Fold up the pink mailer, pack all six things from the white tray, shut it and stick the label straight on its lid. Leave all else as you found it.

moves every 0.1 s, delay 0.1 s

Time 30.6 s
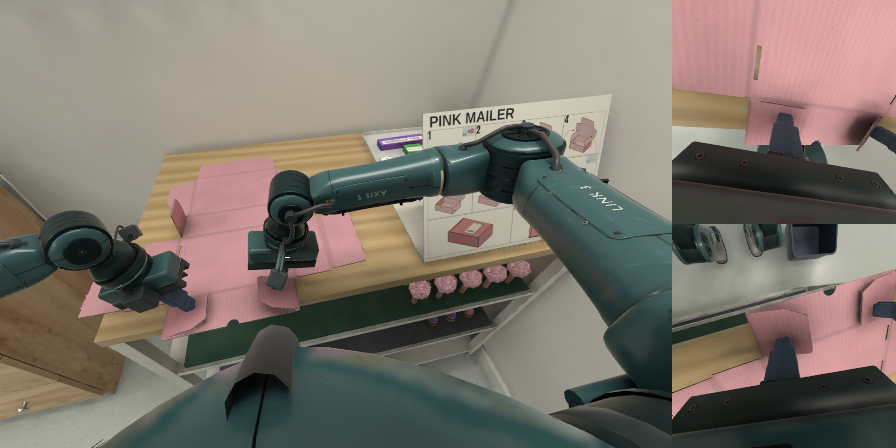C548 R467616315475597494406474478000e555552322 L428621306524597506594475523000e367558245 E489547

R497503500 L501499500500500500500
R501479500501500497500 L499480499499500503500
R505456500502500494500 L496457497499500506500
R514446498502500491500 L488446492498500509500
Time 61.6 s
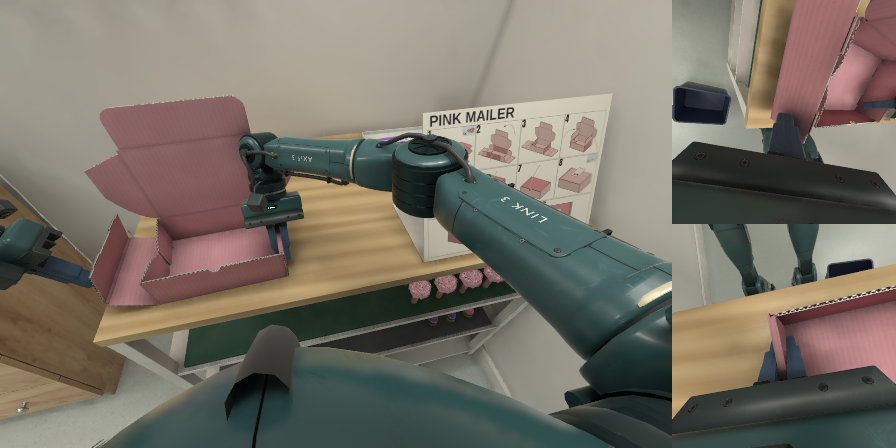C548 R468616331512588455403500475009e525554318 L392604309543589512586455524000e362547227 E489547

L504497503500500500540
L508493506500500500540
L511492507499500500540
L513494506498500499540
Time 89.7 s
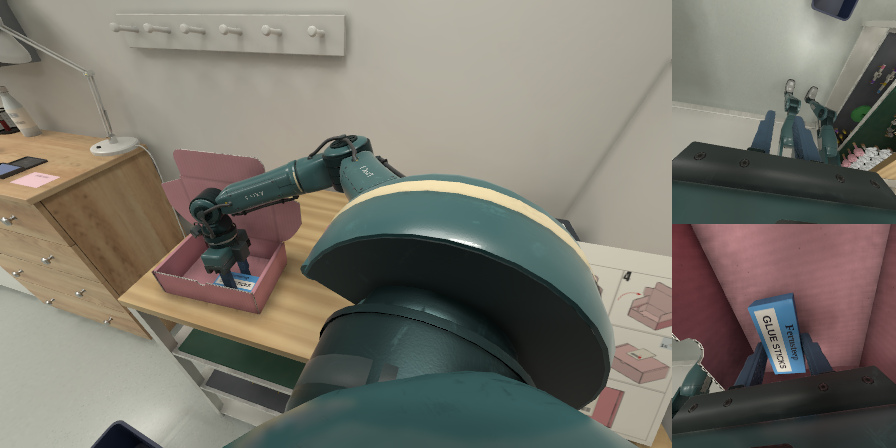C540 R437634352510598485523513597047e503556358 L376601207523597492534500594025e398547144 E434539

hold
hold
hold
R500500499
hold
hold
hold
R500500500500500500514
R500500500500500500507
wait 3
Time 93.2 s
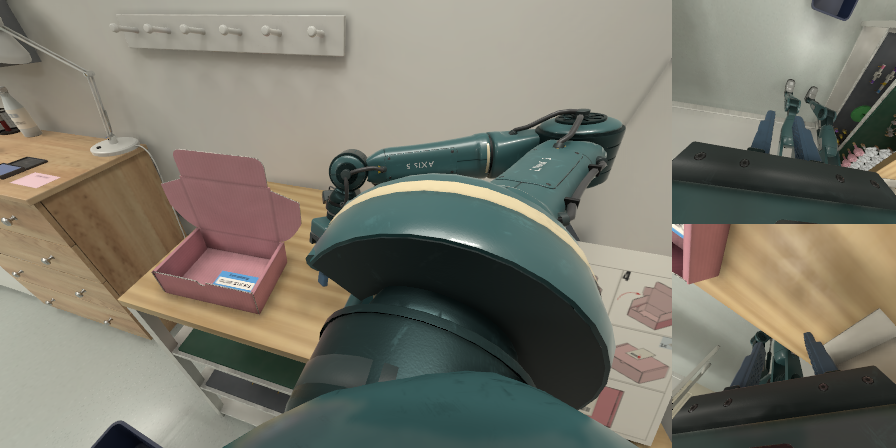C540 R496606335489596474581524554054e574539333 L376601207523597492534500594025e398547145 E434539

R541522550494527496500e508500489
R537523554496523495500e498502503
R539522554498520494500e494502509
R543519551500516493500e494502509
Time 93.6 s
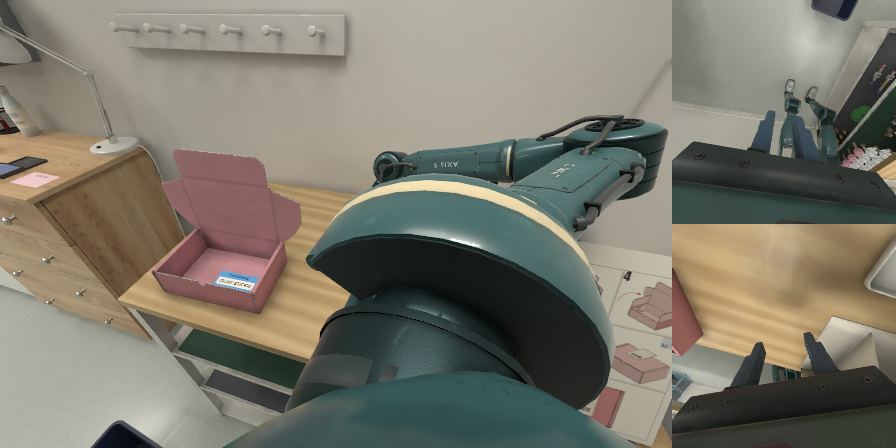C540 R516616357481594472597523511054e579538325 L376601207523597492534500594025e398547144 E434539

R550514544502513492500e498501503
R558511536503511492500
R563505525504508493500
R568501516504506493500e510496484
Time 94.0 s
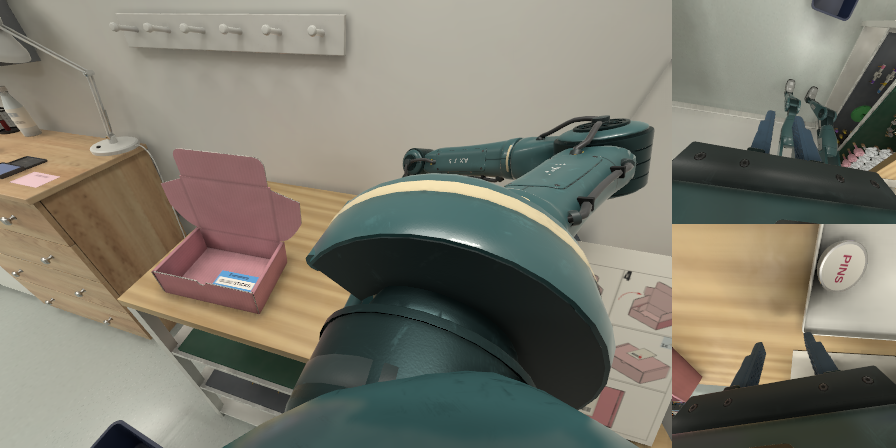C540 R538622374486596476599513493054e578539327 L376601207523597492534500594025e398547144 E434539

R570497507504504493500e512496480
R569494500504503494500e512494479
R570492494503502495500e512493476
R569490490503501496500e511494477
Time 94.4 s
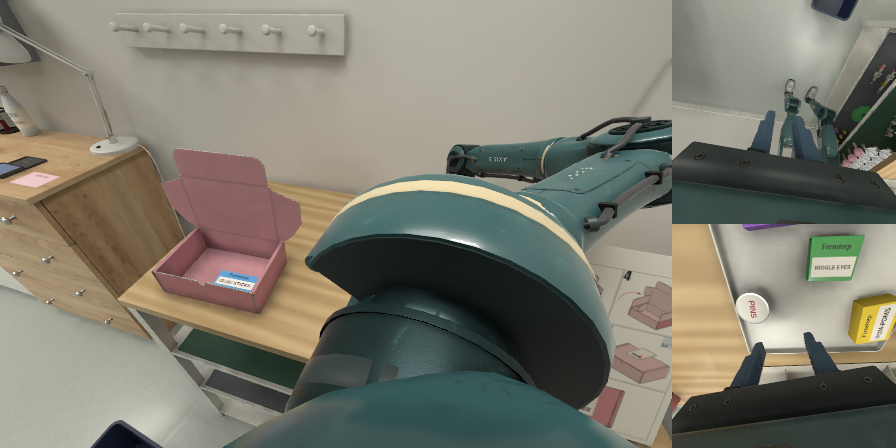C540 R567620377493598483599505487054e583537320 L376601207523597492534500594025e398547144 E434539

R568489487503500496500e510495477
R566488485503500496500e509497478
R552491486
R526496493
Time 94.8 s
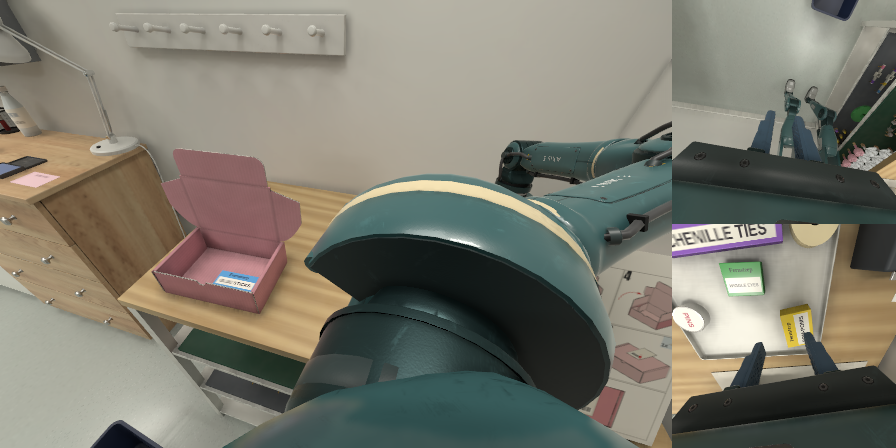C540 R595616372497599487599501486054e587535310 L376601207523597492534500594025e398547144 E434539

R506499499500500499500
hold
R499500500
R499511499500500500513
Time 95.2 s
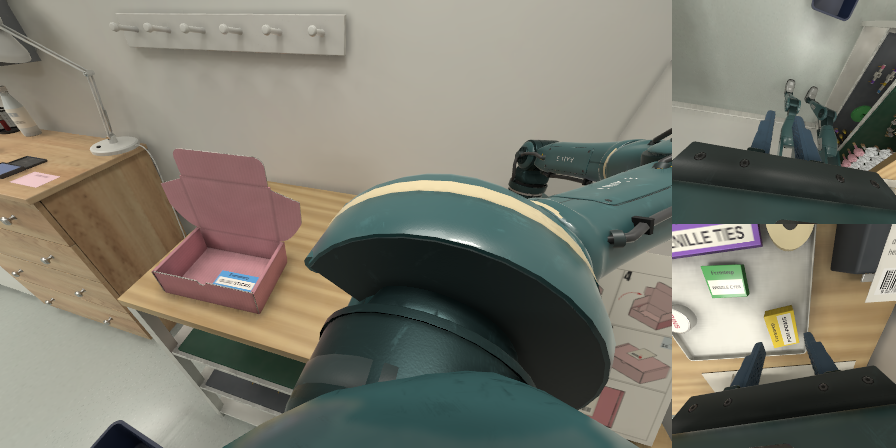C540 R598615371498599487599500486054e588535308 L376601207523597492534500594025e398547144 E434539

R498530499
R497540500
R497539499
R499530499
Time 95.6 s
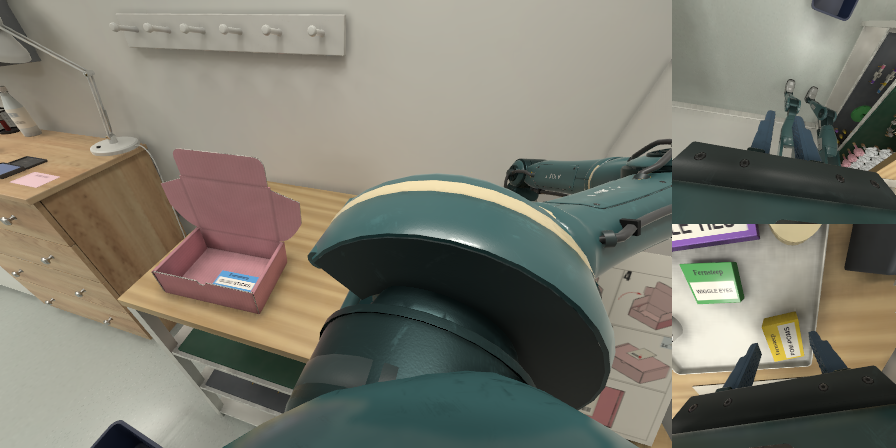C540 R598625370498599487599500486067e588540310 L376601207523597492534500594025e398547144 E434539

R500521500e499515503 Le500500501
R500512500
hold
hold
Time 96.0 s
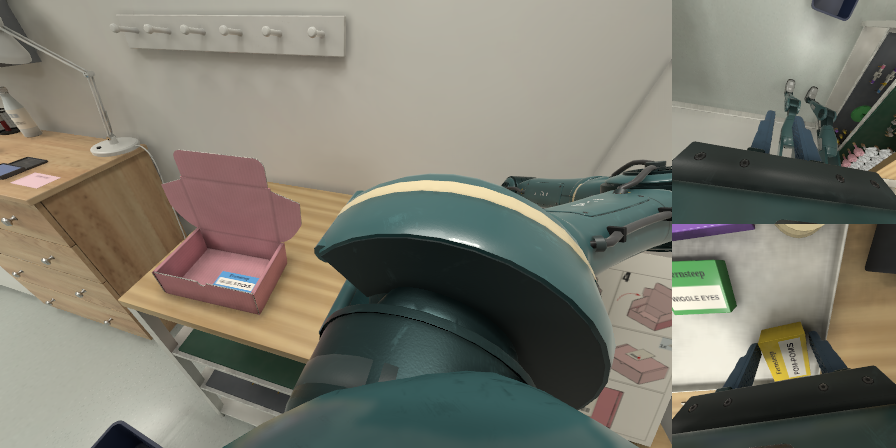C540 R597636370498599487599500486067e587547311 L376601207523597492534500594025e398548144 E434539

hold
hold
R501500500500500500493
hold
R500500500
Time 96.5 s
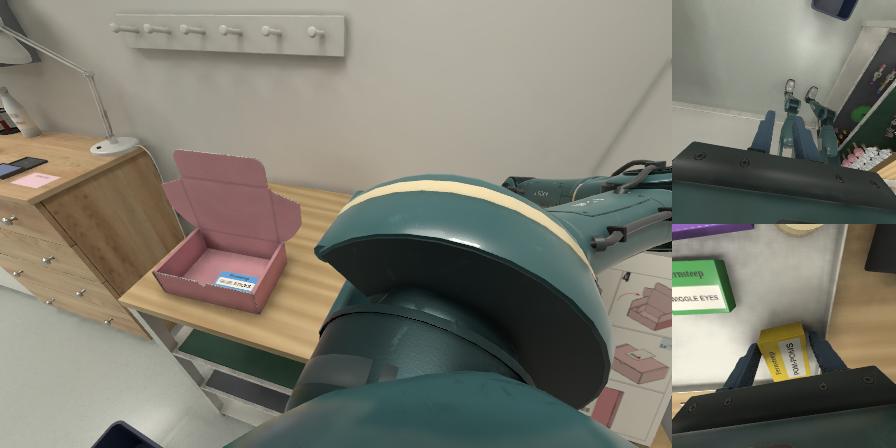C540 R597636370498599487599500486067e587547311 L376601207523597492534500594025e398548144 E434539

R499500500500500500493
hold
R500500500500500500493
hold
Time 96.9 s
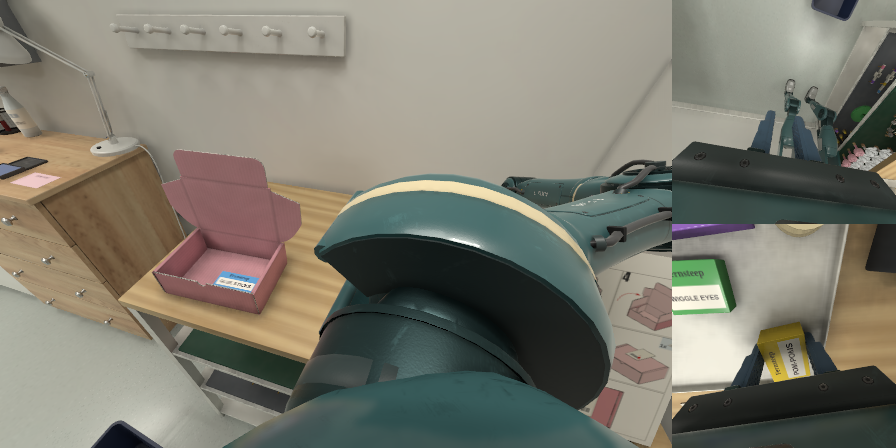C540 R597636370498599487599500486052e587547311 L376601207523597492534500594025e398548144 E434539

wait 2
R500500500500500500493
R500499500500500500504
R500494500
R500487500
R500474500
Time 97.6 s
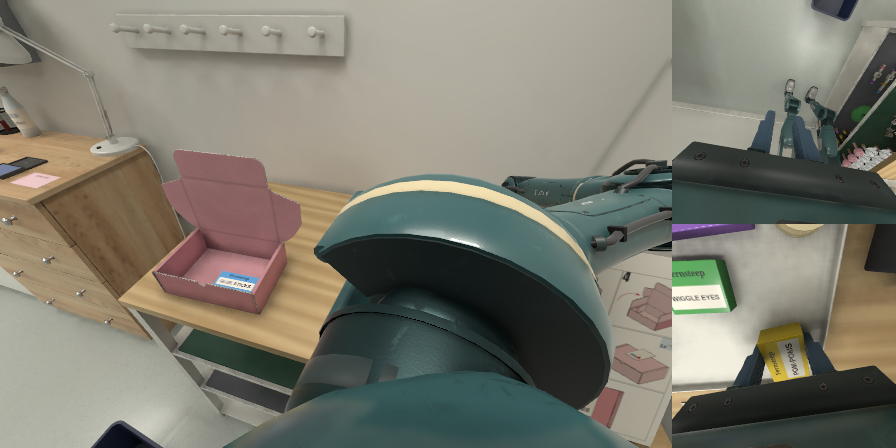C540 R597635370498599487599500486050e587546311 L376601207523597492534500594025e398548144 E434539

R496462501500498500500
R478459506500489502500e501479494
R457462510499478505500
R444465511499472507500
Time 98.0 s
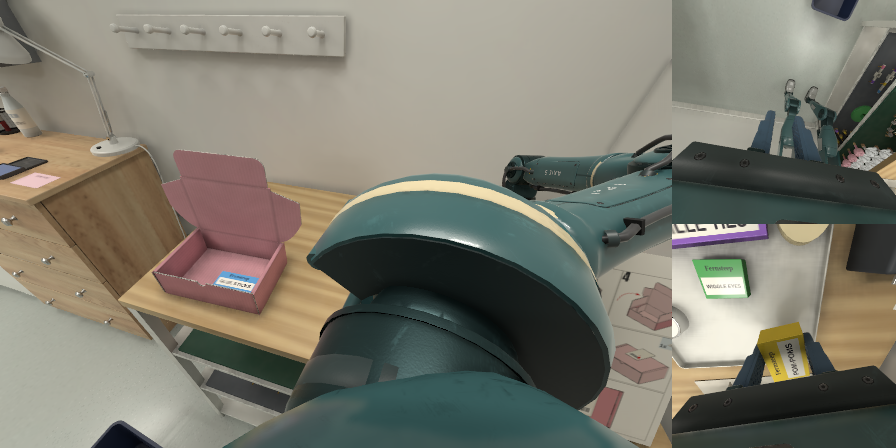C540 R594621371498599487600501492050e588538309 L376601207523597492534500594025e398548145 E434539

R442466509499471507500
R441467506499470507500e495490509
R440468503499469508500e495495510
R439471500500468508500e495497510
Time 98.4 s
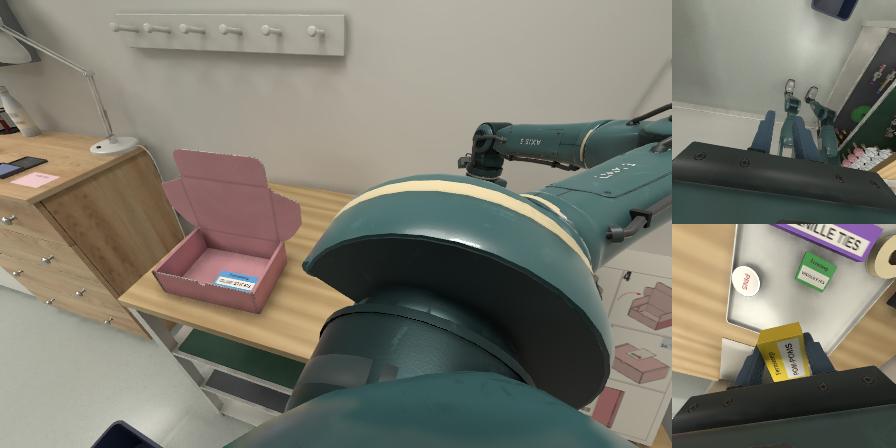C540 R570606374496599485594509534050e586531311 L376601207523597492534500594025e398547144 E434539

R439472497500468508500e495500511
R438474493501468509500
R438476491501468509500
R437479487501467508500
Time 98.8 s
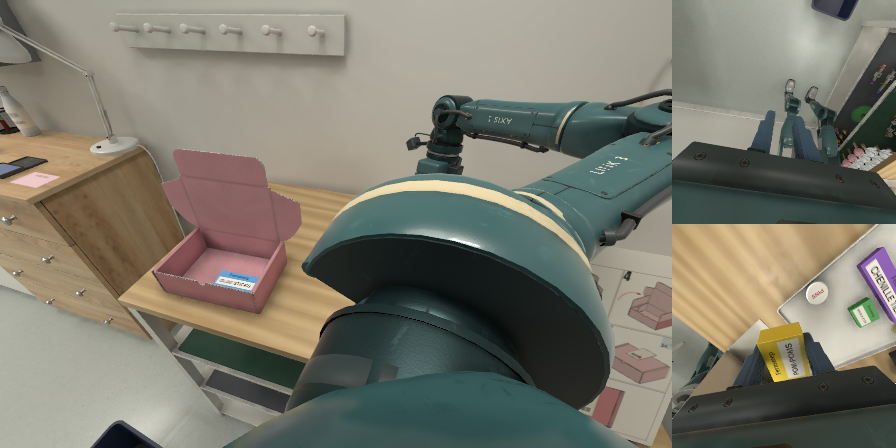C540 R545594373492598483567518572050e584530316 L376601207523597492534500594025e398547144 E434539

R436481485502467508500e489508522
R437485482503468509500
R437488480503467508500
R438492479503468507500
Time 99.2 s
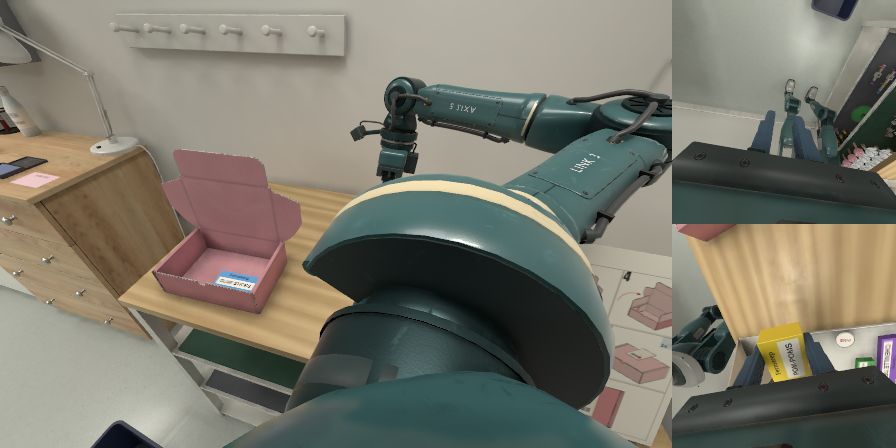C540 R518586366490598482523520595050e579533325 L376601207523597492534500594025e398548144 E434539

R438495478504468507500
R438499477505469507500
R437502477506469506500
R437506479507470504500
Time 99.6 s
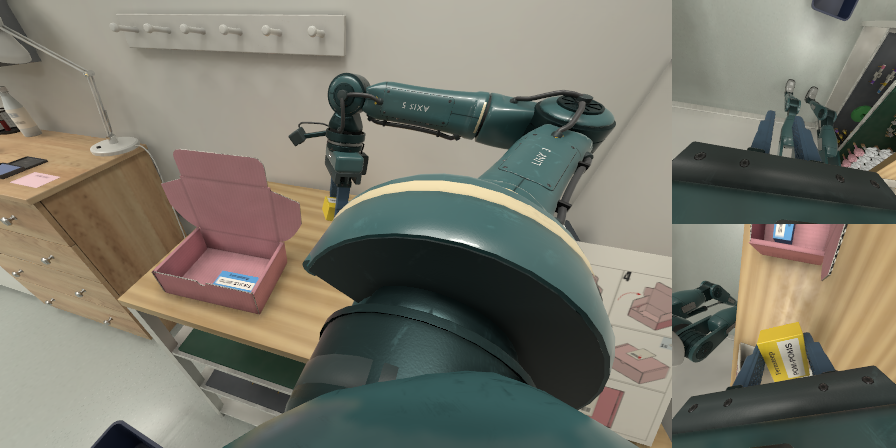C540 R492583357489598483475513596050e568536338 L376601207523597492534500594025e398548144 E434539

R437510482507471503500
R438514486508472502500
R437518490508473501500
R438521497509475500500
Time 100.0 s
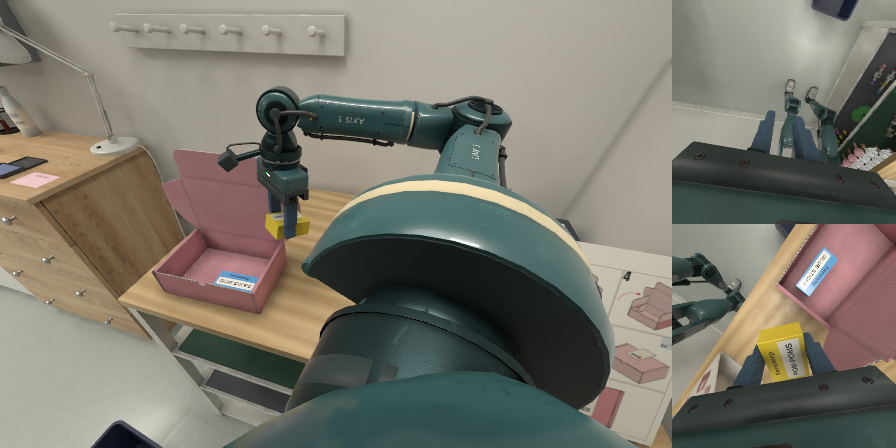C540 R466587349491599489437502577050e546541354 L376601207523597492534500594025e398548144 E434539

R439524504509476498500e433515514
R441526513509478497500e434514506
R443525521509480497500e438513500
R447528528508483496500e442512495
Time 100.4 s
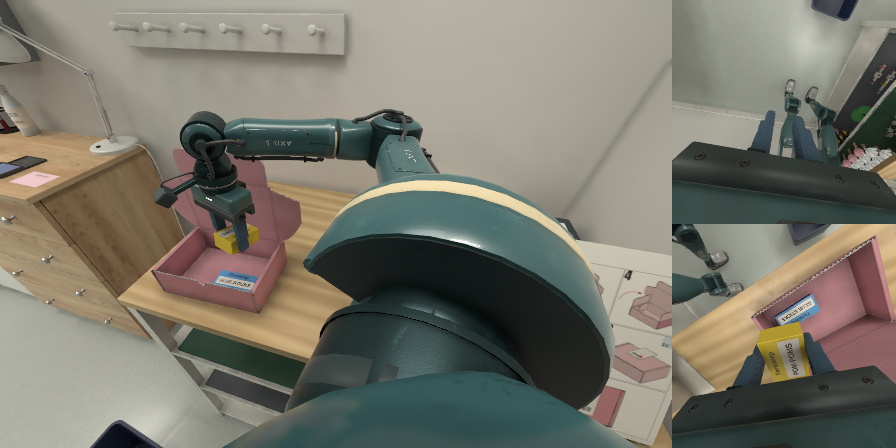C540 R440596350495600499414496550050e517548360 L376601207523597492534500594025e398547144 E434539

R454525532508486496500
R471515523505491497500
R490505511
hold
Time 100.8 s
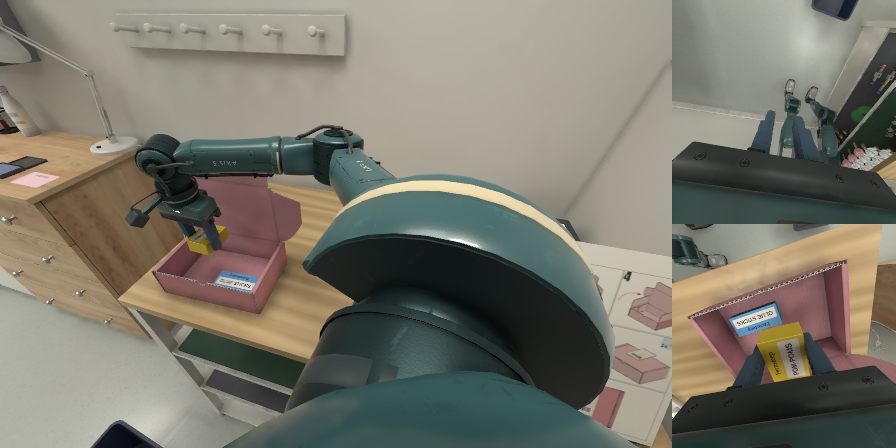C540 R422605359500600507405498532050e496553357 L376601207523597492534500594025e399547144 E434539

hold
hold
R500501501
R491506511502498499500
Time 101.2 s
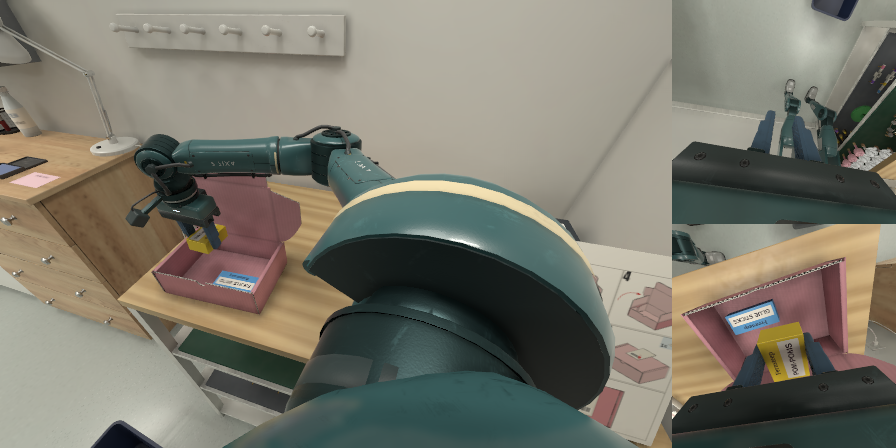C540 R421606360500600508405498531050e496553357 L376601207523597492534500594025e398548144 E434539

R473515528504493497500
R470516530504492496500
R482509517
hold
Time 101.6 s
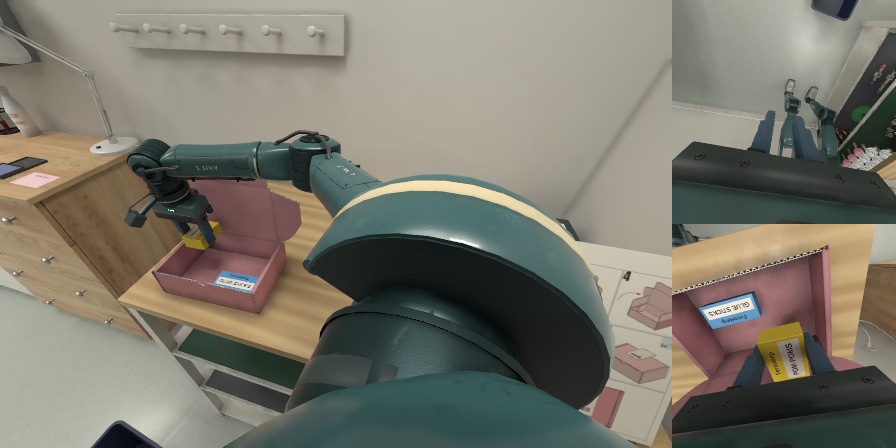C540 R414610367503599511403500525050e486554353 L376601207523597492534500594025e398548144 E434539

hold
hold
R501512506
R502524511
